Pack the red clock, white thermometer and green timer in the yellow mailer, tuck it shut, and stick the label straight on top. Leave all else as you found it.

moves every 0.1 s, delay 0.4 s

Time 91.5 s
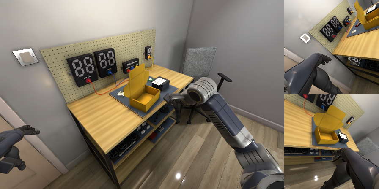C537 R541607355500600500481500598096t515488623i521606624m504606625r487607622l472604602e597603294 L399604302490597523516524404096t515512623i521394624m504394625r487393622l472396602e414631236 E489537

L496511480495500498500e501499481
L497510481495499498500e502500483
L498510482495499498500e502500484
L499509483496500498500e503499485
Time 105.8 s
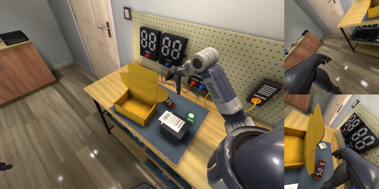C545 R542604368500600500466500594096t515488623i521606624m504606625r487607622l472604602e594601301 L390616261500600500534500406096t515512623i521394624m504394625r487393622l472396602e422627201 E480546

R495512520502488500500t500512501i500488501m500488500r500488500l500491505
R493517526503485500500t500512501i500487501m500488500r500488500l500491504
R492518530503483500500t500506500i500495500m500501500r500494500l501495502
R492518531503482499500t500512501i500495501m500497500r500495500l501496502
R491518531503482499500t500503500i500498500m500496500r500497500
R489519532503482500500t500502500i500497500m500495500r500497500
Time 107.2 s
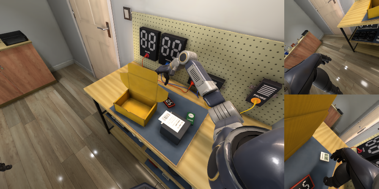C545 R530624403500600509415495553064t515510625i521588626m504590625r488591622l473592608e577594319 L390616261500600500534500406096t515512623i521394624m504394625r487393622l472396602e422627200 E480546

R482513504505492496500
R492507501503496498500
R498502499
hold
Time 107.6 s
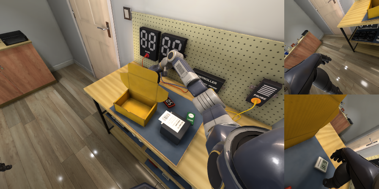C545 R516632412503599517405498531070t515505625i521589626m504590625r488591622l473592608e563589326 L390616261500600500534500406096t515512623i521394624m504394625r487393622l472396602e422627200 E480546

hold
hold
hold
R501511500
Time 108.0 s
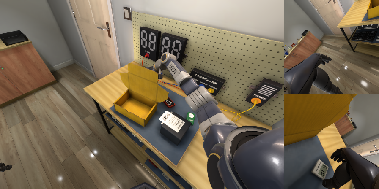C545 R513635413505598520403500525070t515504625i521590625m504590625r488591622l473592608e561589327 L390616261500600500534500406096t515512623i521394624m504394625r487393622l472396602e422627200 E480546

R502522501
R501525501
R500521500t500504500i500494500m500496500r500496500l500494501
R500516499m500495500r500495500l500493501
R500511498t500504500i500494500m500495500r500495500l500493501
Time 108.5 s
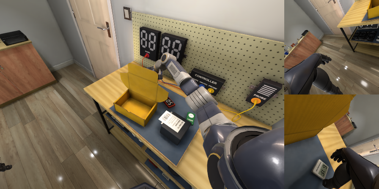C545 R513640414505598520403500525070t515504625i521590625m504590625r488591622l473592608e559590327 L390616261500600500534500406096t515512623i521394624m504394625r487393622l472396602e422627200 E480546

R500505498t500504500i500494500m500495500r500495500l500495500
R501501499t500504500i500494500m500495500r500495500l500495500
R501500499t500504500i500494500m500495500r500495500
Rt500504500i500495500m500495500r500495500l500496500
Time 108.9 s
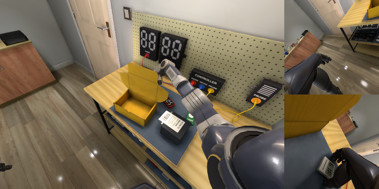C545 R513647414505598520403500525063t515507625i521585625m504586625r488587622l473586609e557592326 L390616261500600500534500406096t515512623i521394624m504394625r487393622l472396602e422627200 E480546

Rt500504500i500495500m500495500r500495500l500496500
Rt500504500m500495500r500495500l500496500
Rt500499500i500495500m499500500r500495500l500496500
Rt500504500i500499500m500499500r500496500l500498500
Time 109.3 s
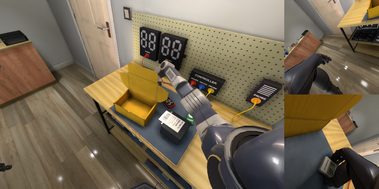C545 R513648414505598520403500525053t515512625i521579625m504580625r488581622l473580609e557592326 L390616261500600500534500406096t515512623i521394624m504394625r487393622l472396602e422627200 E480546

R501498499t500510499i500496500m500498499
R501489499t501517498i500494499m500496499
R501476499t500515498i500493499m500496499
R500464499498502501500t500516498i500491499m500494499r500498499l500498500e508486504
